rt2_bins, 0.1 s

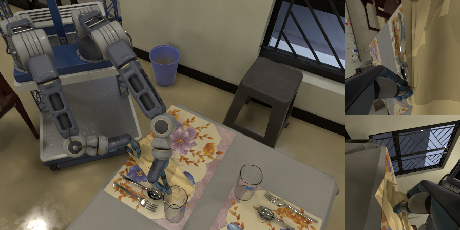R 765 205 31, 35 56 -75, -32 83 47, 0, tips 10 33 106, 15 41 105, 2 41 106, -11 38 102. L 933 270 36, 53 38 -76, -35 91 21, 0, tips 14 -34 106, 19 -43 106, 4 -33 102, -11 -38 102. Camera 1345 150 937, -60 19 -77, 28 96 2

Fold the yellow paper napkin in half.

0 128 128 128 128 128 128 255 128 128 128 128 128 128 128 128 128 128 128 128 128 128 128 128 128 128 255 128 128 128 128 128 128 128 128 128 128 128 128
